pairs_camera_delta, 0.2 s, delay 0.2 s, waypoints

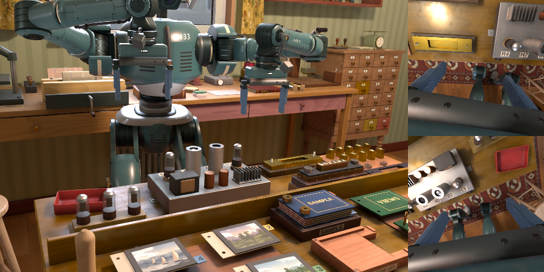R -149 -101 945, -4 96 29, -96 5 -27, 110. L 170 -77 1116, -4 96 29, -96 5 -27, 108. Camera 1142, 4 -96 -29

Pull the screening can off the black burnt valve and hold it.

R: position x=+0 y=+0 z=+0 | L: position x=-33 y=+14 z=-25 grip=-56
